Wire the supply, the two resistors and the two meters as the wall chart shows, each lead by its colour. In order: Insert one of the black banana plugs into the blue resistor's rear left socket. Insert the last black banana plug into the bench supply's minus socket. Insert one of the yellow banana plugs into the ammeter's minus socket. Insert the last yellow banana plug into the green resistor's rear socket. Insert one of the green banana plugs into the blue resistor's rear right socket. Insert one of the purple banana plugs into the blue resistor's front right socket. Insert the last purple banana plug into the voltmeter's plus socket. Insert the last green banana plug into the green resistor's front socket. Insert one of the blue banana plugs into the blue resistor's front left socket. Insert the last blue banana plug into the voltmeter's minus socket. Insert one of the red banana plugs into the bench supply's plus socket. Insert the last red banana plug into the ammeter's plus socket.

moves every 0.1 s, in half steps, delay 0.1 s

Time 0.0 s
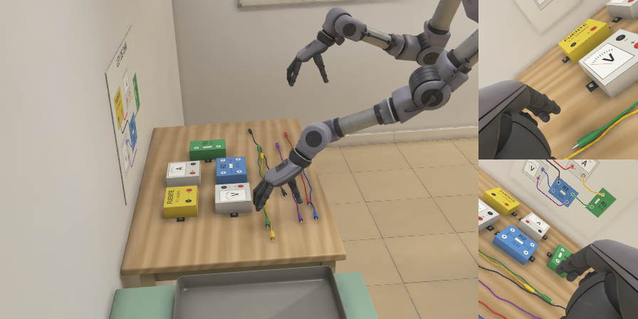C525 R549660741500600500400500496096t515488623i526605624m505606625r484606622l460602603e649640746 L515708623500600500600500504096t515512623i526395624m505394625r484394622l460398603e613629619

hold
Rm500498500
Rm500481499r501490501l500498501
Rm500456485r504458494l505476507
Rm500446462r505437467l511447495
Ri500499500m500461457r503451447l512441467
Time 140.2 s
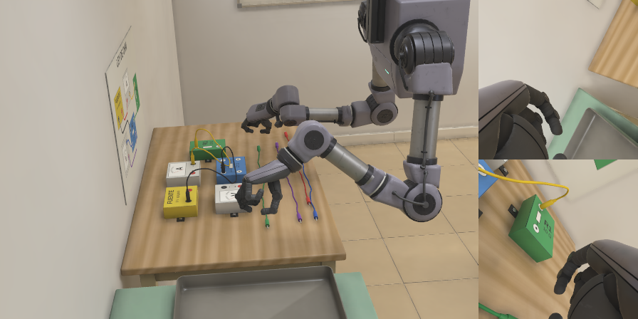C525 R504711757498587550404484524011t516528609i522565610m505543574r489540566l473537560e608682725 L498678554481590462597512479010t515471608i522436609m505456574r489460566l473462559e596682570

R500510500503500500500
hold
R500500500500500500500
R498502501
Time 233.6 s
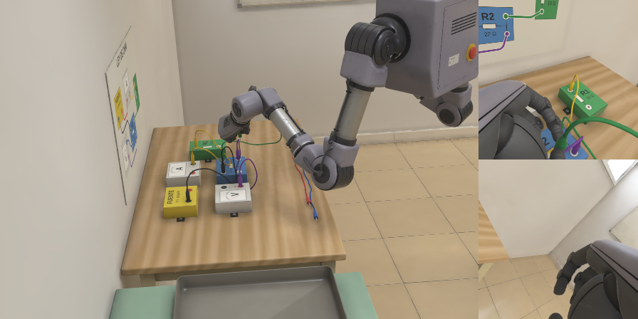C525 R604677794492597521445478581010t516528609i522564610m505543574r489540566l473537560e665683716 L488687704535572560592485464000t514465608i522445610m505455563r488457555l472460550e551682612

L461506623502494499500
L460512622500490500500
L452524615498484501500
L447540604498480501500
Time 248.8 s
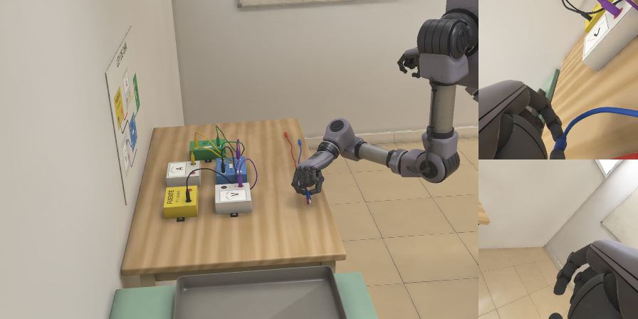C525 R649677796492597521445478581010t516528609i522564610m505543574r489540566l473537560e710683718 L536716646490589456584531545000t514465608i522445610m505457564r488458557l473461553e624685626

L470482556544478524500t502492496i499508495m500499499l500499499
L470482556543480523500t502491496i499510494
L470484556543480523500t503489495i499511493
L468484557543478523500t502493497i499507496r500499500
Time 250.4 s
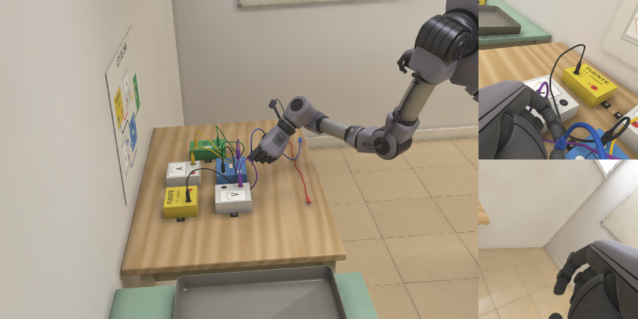C525 R648677796492597521445478581010t516528609i522564610m505543574r489540566l473537560e710683718 L495705692438571534533485593000t514465608i522445610m505455563r488457556l472460551e597677650

L492504499500500500500t504484492i499515489
Lt504486493i499514490
Lt503491496i499510494m500499499
Lt503494497i500508495
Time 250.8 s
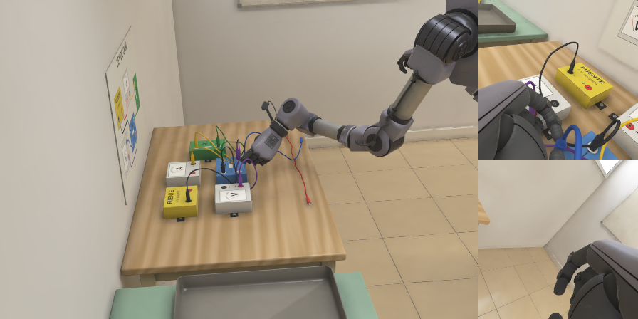C525 R649677796492597521445478581010t516528609i522564610m505543574r489540566l473537560e710683718 L491707692438571534533485593000t514465608i522445610m505455563r488457556l472460551e593676651

hold
hold
Lt502493497
hold
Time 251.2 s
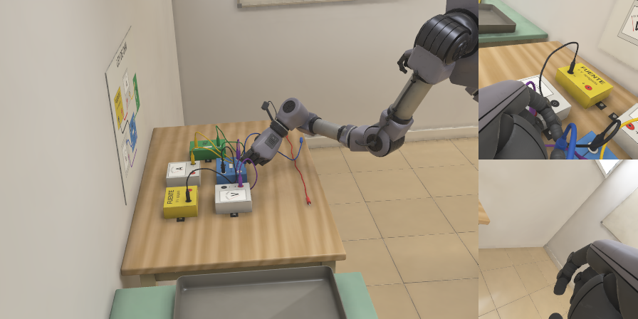C525 R649677796492597521445478581010t516528609i522564610m505543574r489540566l473537560e710683718 L491707692438571534533485593001t515466608i522445610m505454562r488457556l472460551e593676651

L489502509502500499500
L476506518505498496500
L472512519
L480520513503498498500
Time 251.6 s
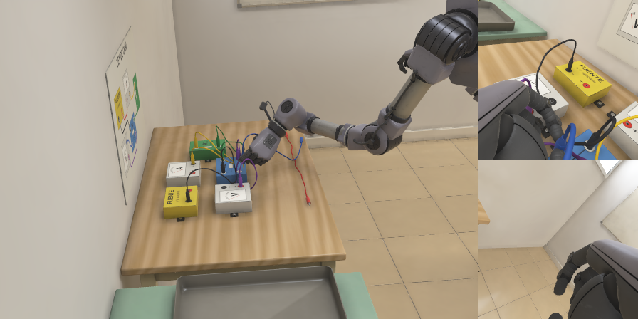C525 R649677796492597521445478581010t516528609i522564610m505543574r489540566l473537560e710683718 L489708694438571534533483593001t514466608i522445610m505454562r488457556l472460551e591674652

L494518505
hold
hold
hold
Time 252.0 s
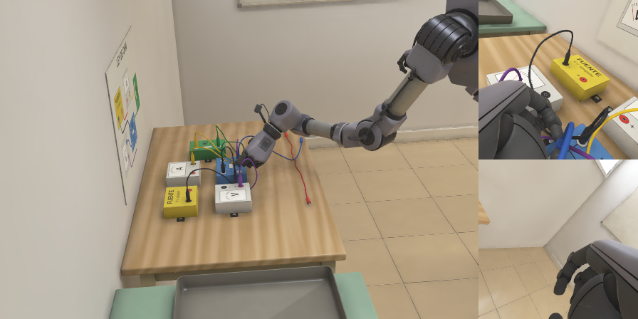C525 R649677796492597521445478581010t516528609i522564610m505543574r489540566l473537560e710683718 L486711696439571535532482593001t515466608i522445610m505454562r488457556l472460551e588673654

L498504501
L498506501
L498506501
L500506500
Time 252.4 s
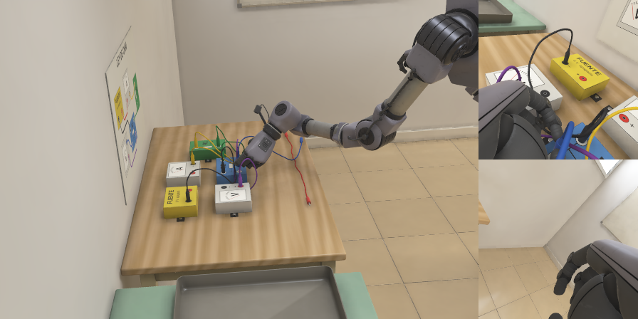C525 R649677796492597521445478581010t516528609i522564610m505543574r489540566l473537560e710683718 L486711696439571535532482593001t514466608i522445610m505454562r488457556l472460551e588672654

L499504498
hold
L500502500
hold
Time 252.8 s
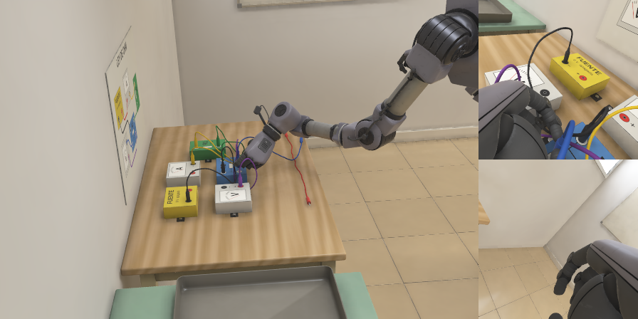C525 R649677796492597521445478581010t516528609i522564610m505543574r489540566l473537560e710683718 L486712696439571535532482593001t515466608i522445610m505454562r488457556l472460551e588672654

L501502502
L503504500t501491497i499509495m500501501
Lt501490496i499510494
L502504499t502488495i499512493
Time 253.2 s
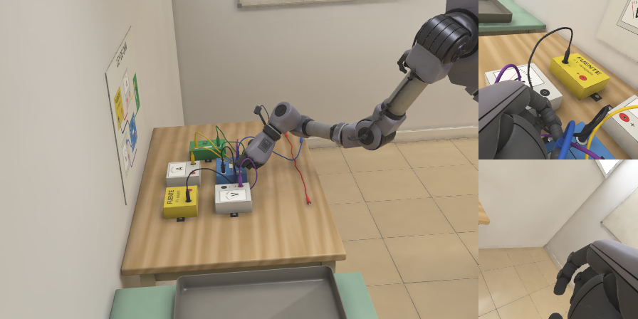C525 R649677796492597521445478581010t516528609i522564610m505543574r489540566l473537560e710683718 L486712696439571535532482593001t514466608i522445609m505455563r488457556l472460551e588672654

L502506499t503486494i499513492
L502508499t503485492i499514490
Lt503484492i499515490
hold
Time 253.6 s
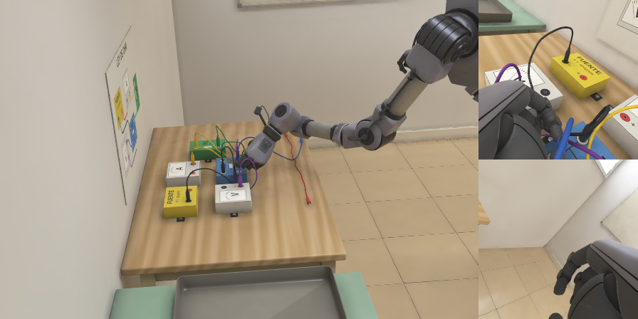C525 R649677796492597521445478581010t516528609i522564610m505543574r489540566l473537560e710683718 L486712696439571535532482593000t514466608i522446609m505455563r488457556l472460551e588672654

L500506500
hold
hold
hold
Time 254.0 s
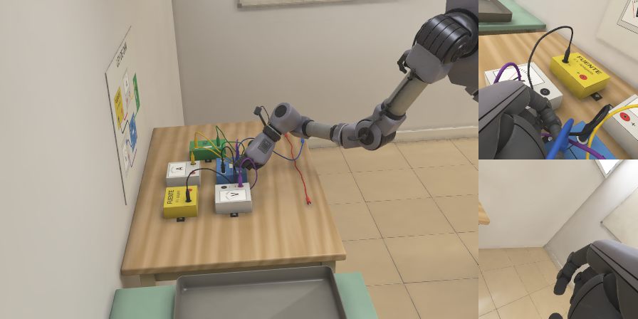C525 R649677796492597521445478581010t516528609i522564610m505543574r489540566l473537560e710683718 L486713696439571535532482593000t513466608i522446609m505455563r488457556l472460551e588672654

hold
hold
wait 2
L502502499
L502500499
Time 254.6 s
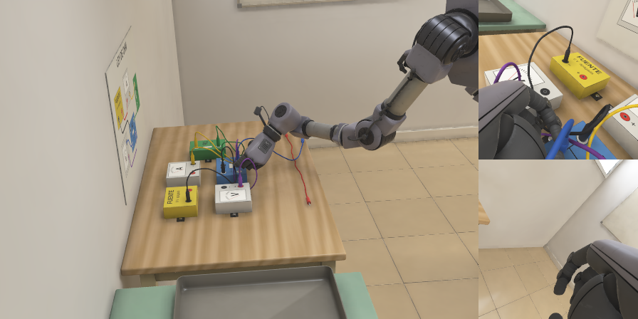C525 R649677796492597521445478581010t516528609i522564610m505543574r489540566l473537560e710683718 L486713696439571535532482593000t513466608i521446609m505455563r488457556l472460551e588672654

L502498499
L503496498t505483491i499514491
Lt505488494i499510494m500499499
Lt504492496i499506497
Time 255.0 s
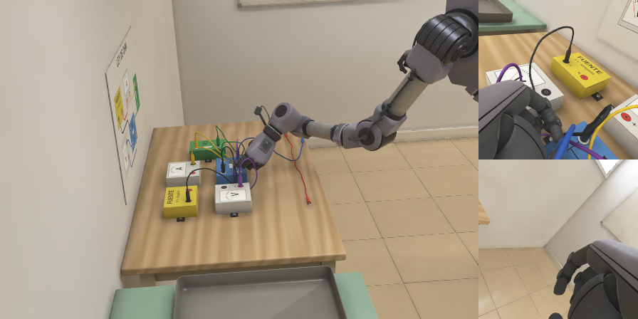C525 R649677796492597521445478581010t516528609i522564610m505543574r489540566l473537560e710683718 L486712695439571535532482593000t512466609i521446609m505455563r488457556l472460551e588673654

hold
hold
hold
hold
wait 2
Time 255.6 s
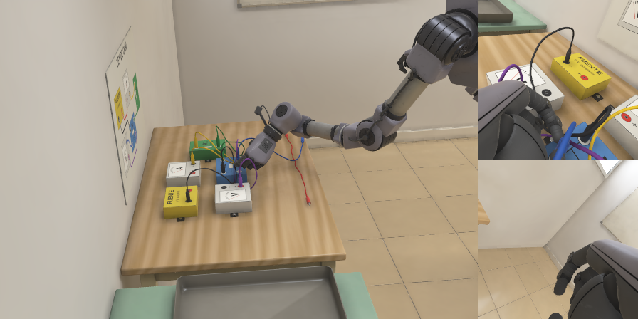C525 R649677796492597521445478581010t516528609i522564610m505543574r489540566l473537560e710683718 L486712695439571535532482593001t514466609i521446610m505454562r488457556l472460551e588673654

L500502500
hold
L499502498
L500502500
hold
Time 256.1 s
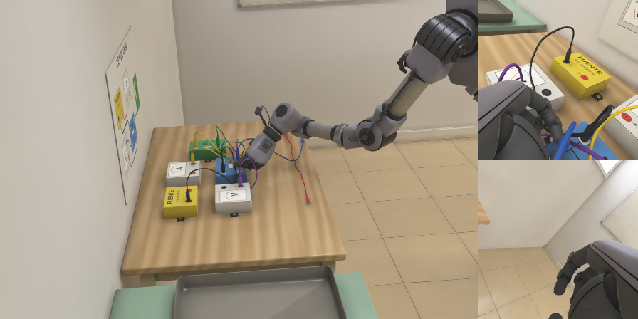C525 R649677796492597521445478581010t516528609i522564610m505543574r489540566l473537560e710683718 L486712695439571535532482593001t514466609i521446610m505454562r488457556l472460551e588673654

hold
L500502500
hold
hold
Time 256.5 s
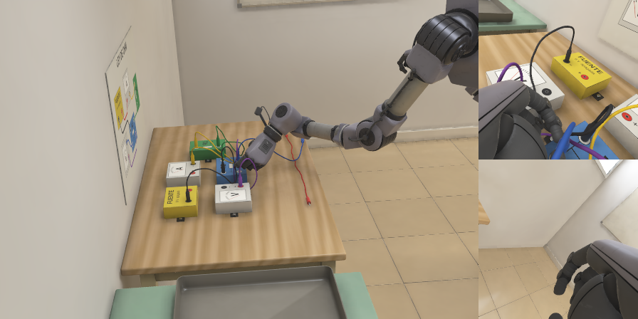C525 R649677796492597521445478581010t516528609i522564610m505543574r489540566l473537560e710683718 L486713695439571535532482593001t514466609i521446610m505454562r488457556l472460551e588673654

hold
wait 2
L500506500
L500510500
L500510500
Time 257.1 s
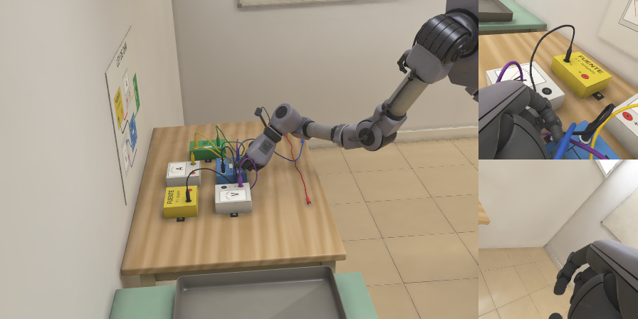C525 R649677796492597521445478581010t516528609i522564610m505543574r489540566l473537560e710683718 L486714695439571535532482593001t514466609i521446610m505454562r488457556l472460551e588673654

L500510500
L500508500t502490495i499507496m500501501
L500506500t502491495i500506496
Lt502492496i500506497
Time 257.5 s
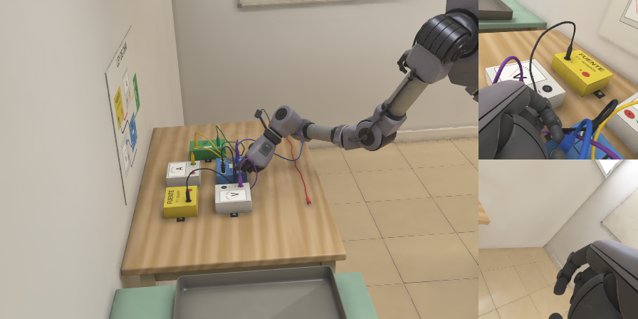C525 R649677796492597521445478581010t516528609i522564610m505543574r489540566l473537560e710683718 L486715695439571535532482593000t515466609i521446610m505455562r488457556l472460551e588673654

hold
hold
Lt501496498i500503498
Lt500501500i500501500
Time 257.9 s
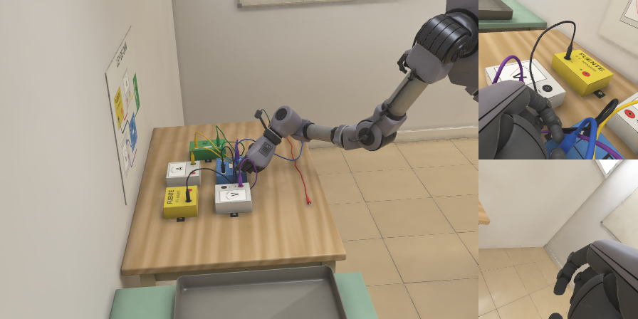C525 R649677796492597521445478581010t516528609i522564610m505543574r489540566l473537560e710683718 L486715695439571535532482593000t515466608i521446610m505455563r488457556l472460551e588673654

Li500499500
Lt500501500
Lt500501500i500498500
Lt500504500i500494500m500501504r500502504l500501503
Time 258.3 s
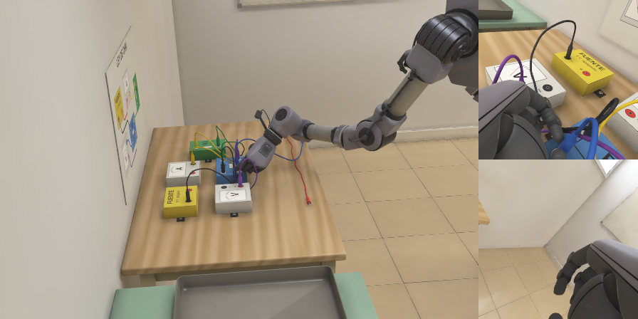C525 R649677796492597521445478581010t516528609i522564610m505543574r489540566l473537560e710683718 L486715695439571535532482593001t515467608i522445610m505455563r488457556l472460551e588673654

Lt501503500m500502507r500503506l500501504
Lt500501500m500501507r500503507l500501505
Lt500499500i500498500m500500506r500501505l500501505
Lt500499500m500499504r500500504l500501504
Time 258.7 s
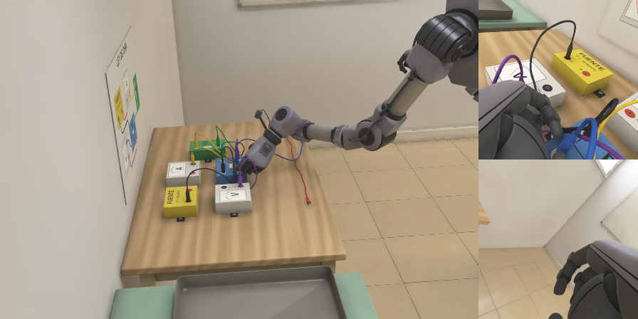C525 R649677796492597521445478581010t516528609i522564610m505543574r489540566l473537560e710683718 L486715695439571535532482593006t515469608i522440610m505457570r489460563l473461556e588673654

L498500501
L497500502m500500502
L495498504l500500501
L495496504
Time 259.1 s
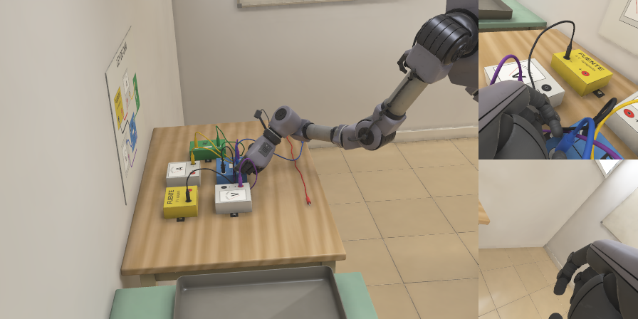C525 R649677796492597521445478581010t516528609i522564610m505543574r489540566l473537560e710683718 L486715696439571535532482593006t515468608i522439610m505457574r489460566l473462559e588672654

L495496504
hold
L500498500
Lt500498500i500502500
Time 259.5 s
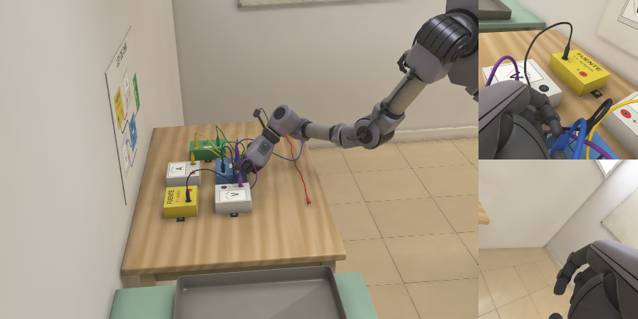C525 R649677796492597521445478581010t516528609i522564610m505543574r489540566l473537560e710683718 L485715696439571535532482593006t515468608i522439610m505457574r489460566l473462560e587672655

L500500500t500495500i499505500
hold
Lt500496500i499505500
Lt501500499i500502499
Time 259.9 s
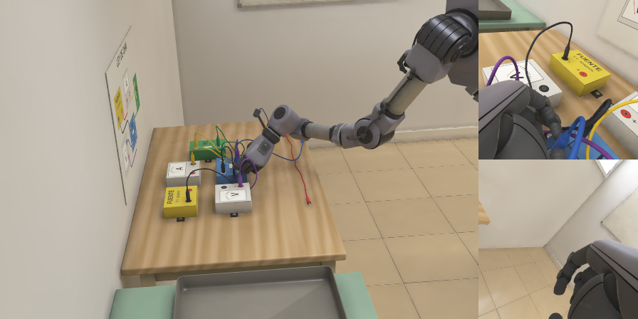C525 R649677796492597521445478581010t516528609i522564610m505543574r489540566l473537560e710683718 L485715696439571535532482593000t515465609i522443610m505457574r489460566l473462560e587672655

Lt501495497i499506496m500500498r500500499l500500498
L500502500t501491495i499509494m500500497r500500497
Lt501490495i499510494m500500497l500500497
Li499510495m500500497r500500497
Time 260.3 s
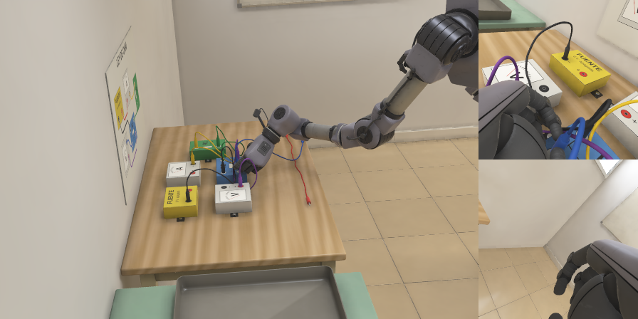C525 R649677796492597521445478581010t516528609i522564610m505543574r489540566l473537560e710683718 L485715696439571535532482593000t515464608i522444609m505457572r489460564l473462558e587672655

Lt502491496m500500497r500500497l500500498
L500500500m500500497l500500498
Lt502490496m500500497r500500497l500500498
Lt502493498i499507496m500500497l500500498
Lt502496499i500505498m500500497r500499497l500499498
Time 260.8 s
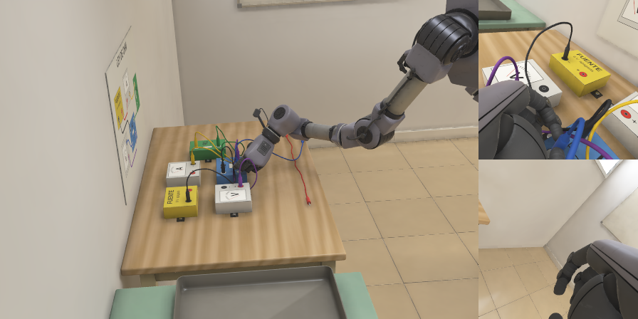C525 R649677796492597521445478581010t516528609i522564610m505543574r489540566l473537560e710683718 L485715696439571535532482593000t514464608i522444610m505457568r489460560l473462555e587672655

Li500505497m500500497l500499498
Lm500499498
Lt501495498r500499499l500499499
Lt501494497i499507496
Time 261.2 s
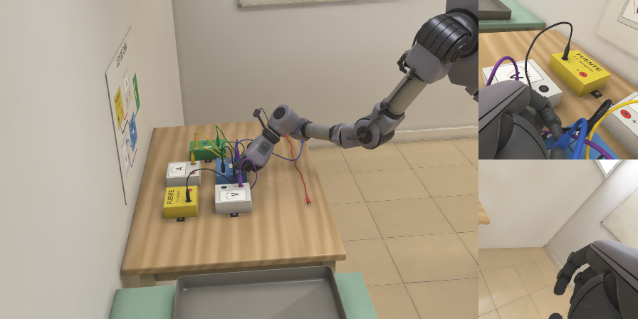C525 R649677796492597521445478581010t516528609i522564610m505543574r489540566l473537560e710683718 L485715696439571535532482593000t515464608i522444610m505456564r488459557l473461552e587672655

L503502500503500508500t502492496i500509495l500499499
L506502498505500514500t502491496m500499499r500499500
L506502498507500515500
L504504499507500515500t502489495i499511493
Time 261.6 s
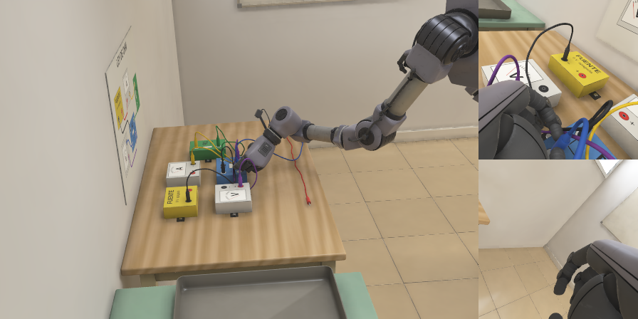C525 R649677796492597521445478581010t516528609i522564610m505543574r489540566l473537560e710683718 L485714696435567536533481593000t515464608i522444610m505455563r488458556l472460551e588673654

L503506500t503488494i499513492r500500499
L502510499t503486493i499514491
L500510500t503484492i499515490
L500510500i499516489
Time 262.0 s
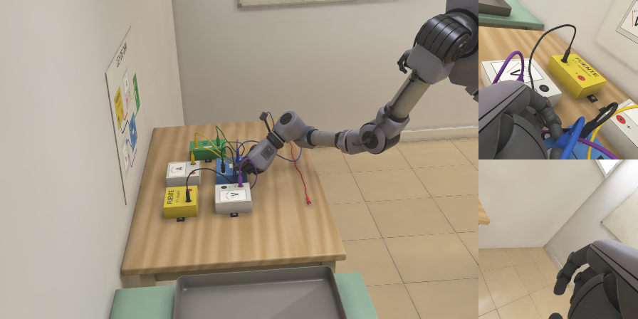C525 R649677796492597521445478581010t516528609i522564610m505543574r489540566l473537560e710683718 L486715696431562538534481592000t515464608i522444610m505455563r488457556l472460551e590674652

hold
L502508499
hold
hold
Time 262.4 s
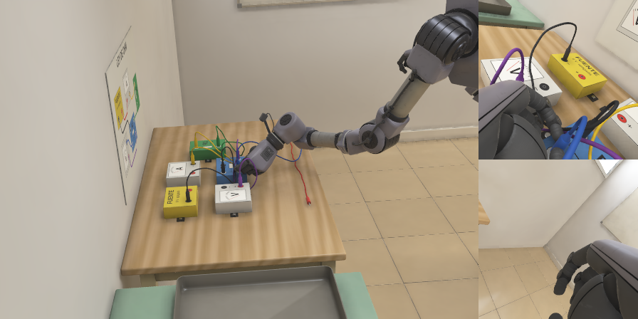C525 R649677796492597521445478581010t516528609i522564610m505543574r489540566l473537559e710683718 L485716696431562538534481592000t514464608i522444610m505455563r488457555l472460551e590674652

hold
hold
hold
L501500502i499515490
L501498502t503490495i499509494m500501503r500501503l500501502
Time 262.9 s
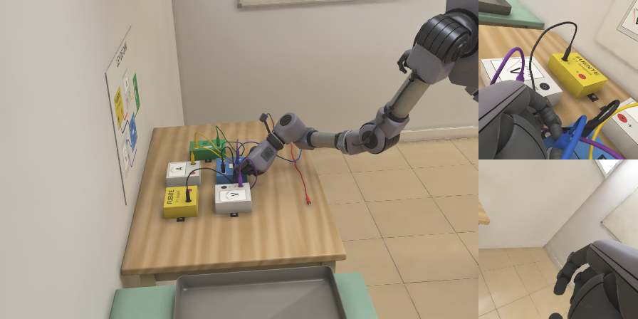C525 R649677796492597521445478581010t516528609i522564610m505543574r489540566l473537560e710683718 L485716696431562538534481592000t514464608i522444610m505455563r488457555l472460551e590674652

Lt502500499i500499498m500502507r500501506l501502505
Lt502505500i501494499m500500508r500502509l500501506
L500496500t501506501i500493500m500501508r500502507l500501505
L499490498t501506501m500500505l500501504
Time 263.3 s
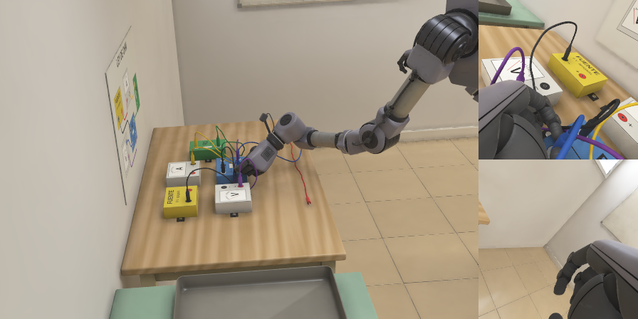C525 R649677796492597521445478581010t516528609i522564610m505543574r489540566l473537560e710683718 L486716696431562538534481592001t515465608i522442609m505456569r489459562l473462556e590674652

L499482498495504491500t500502500r500500502
L500474500488508481500t500496500i500502500l500500501
L497468502486510475500t500493500i500505500
L497470502486508475500
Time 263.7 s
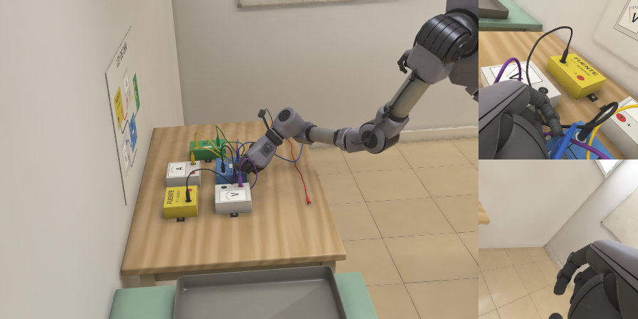C525 R649677796492597521445478581010t516528609i522564610m505543574r489540566l473537560e710683718 L486713696437568537535482592007t516469608i522437610m505456574r489460566l473463560e589674653

L498482501491506485500i500505500
Li500505500
L502504499t500498500i500505500
L500504500t500497500i500505500
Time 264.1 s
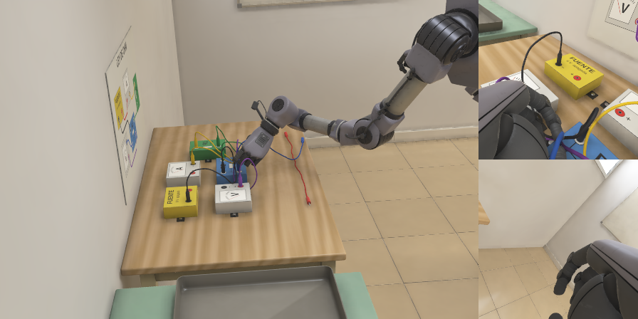C525 R649677796492597521445478581010t516528609i522564610m505543574r489540566l473537560e710683718 L486709696447577535538484591000t516463608i522444610m505456574r489460566l473462560e587672654

L500504500t500496500i500505500
L500504500t500496500i500505500
L500510500t500495500i500505499
L500516500t500496498i500504498
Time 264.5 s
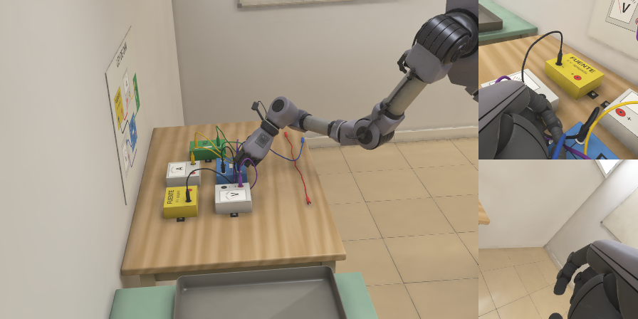C525 R649677796492597521445478581010t516528609i522564610m505543574r489540566l473537560e710683718 L486709696446577535538484591000t516461609i521449610m505456574r489460566l473462560e587672654

L504520499t501488493i499511492m500500497r500500498l500500498
L506526498t503482488i499516487r500500497
L509530498t503479487i499518486m500500497r500500497l500500497
L510532497t503480488i499517487m500500497r500500497
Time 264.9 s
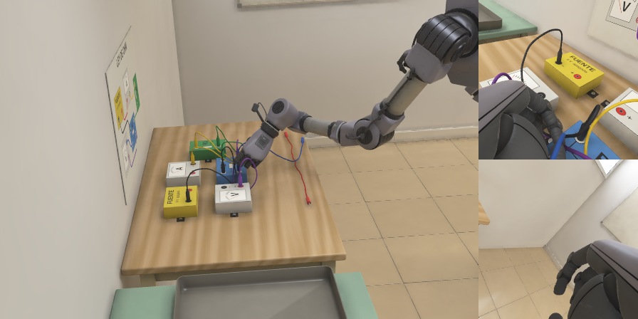C525 R648677796492597521445478581010t516528609i522564610m505543574r489540566l473537560e710683718 L486711696446576535538484591000t516460608i521450608m505456572r489460564l473462558e587672654

L512536496i499517488m500500497r500500497l500500498
L514540495m500500497r500500497l500500498
L514540495t502481490m500500497r500500497l500500498
L514540495m500500497r500499497l500499498
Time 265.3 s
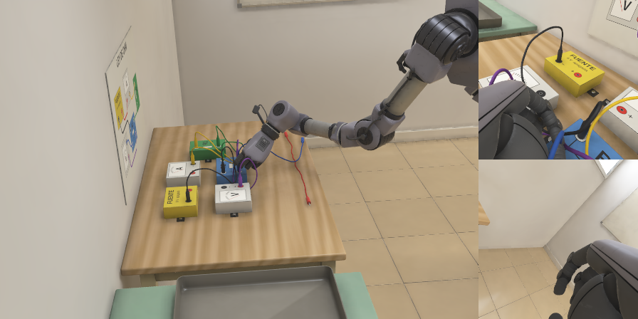C525 R648677796492597521445478581010t516528609i522564610m505543574r489540566l473537560e710683718 L486712696445575536538484591000t517460606i521451607m505456568r489460561l473462555e587672654

Li499516490m500500497r500499497l500499498
Lm500500497l500499498
L512536496r500499499
L508518497t500488495i499509495m500500501r500500501l500500501
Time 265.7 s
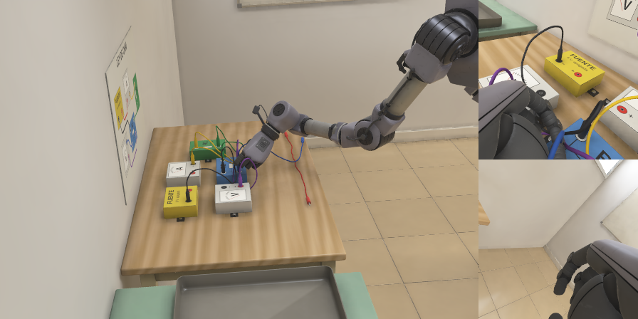C525 R648677796492597521445478581010t516528609i522564610m505543574r489540566l473537560e710683718 L486712696445576536538484591000t518460606i521451606m505456564r488459557l473461552e588672654

L503502500t499501500i501496501m500500506r500501505l500501504
L503500500t498510502i501486503m500502508r500500507l500501505
L503498498t498512502i501485503m500501508r500501506l500501505
L516486488t499512502i501485503m500500505r500501505l500500504
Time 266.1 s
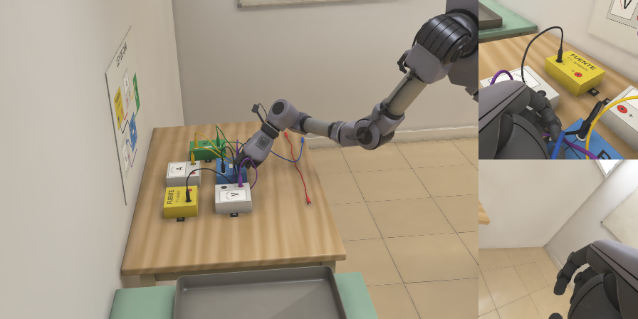C525 R649677796492597521445478581010t516528609i522564610m505543574r489540566l473537560e710683718 L486712696447577535538484591000t516465607i522443608m505458571r489459563l473462557e587672654

L524468482498502501500t500504500i500495500l500500502
L525462483490514503500i500500499m500499501
L517460487480528503500i500502500
L514464489472538504500t500499500
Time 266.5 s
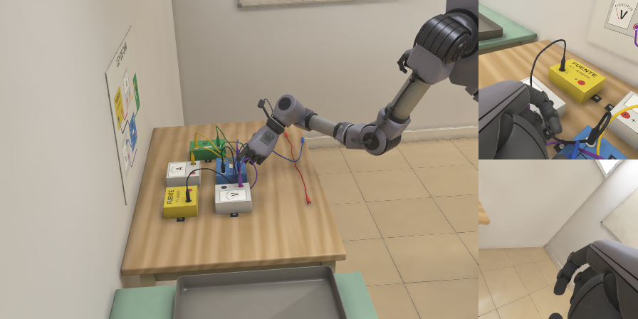C525 R649677796492597521445478581010t516528609i522564610m505543574r489540566l473537560e710683718 L491705693448578535544489589011t515472608i523435609m505457574r489460566l473462559e591675651

L513468490471542505500
L516470488469544506500
L519474485469544506500
L522476486468546504500
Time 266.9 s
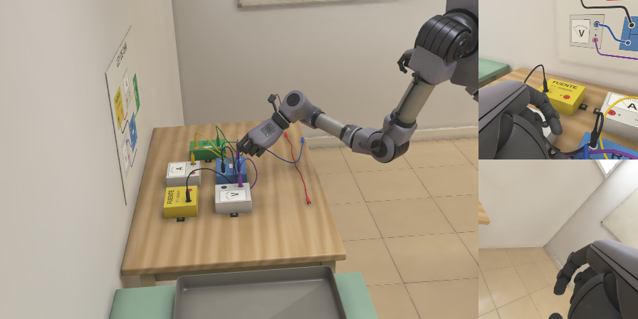C525 R649677796492597521445478581010t516528609i522564610m505543574r489540566l473537560e710683718 L494698690456584532569509572010t515471608i522436610m505457574r489460566l473462559e595678645

L525478486468544504500
L525480486469544506500
L526482485469544506500
L526482485471544505500
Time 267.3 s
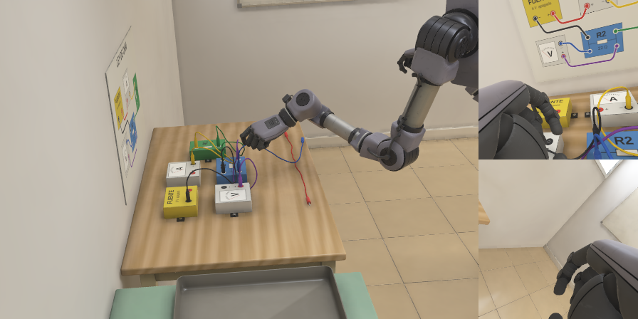C525 R649677796492597521445478581010t516528609i522564610m505543574r489540566l473537560e710683718 L500694687462589525587525542010t515471608i522436610m505457574r489460566l473462559e600682638

L525480486471544505500
L525480486468544504500
L525480486468542504500
L526482488471544505500
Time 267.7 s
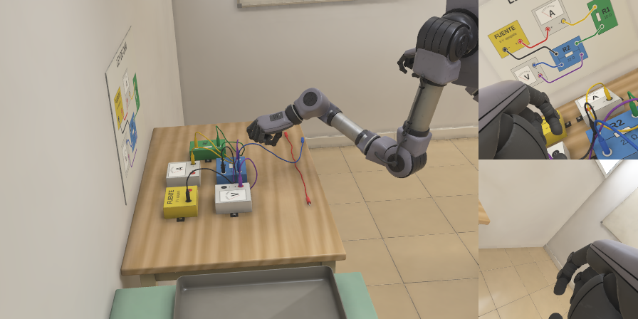C525 R649677796492597521445478581010t516528609i522564610m505543574r489540566l473537560e710683718 L505690684466593516594534505010t515471608i522436610m505457574r489460566l473462559e604684630

L526482488471544505500
L526480485468544504500
L526480488468544504500
L526480488470544503500
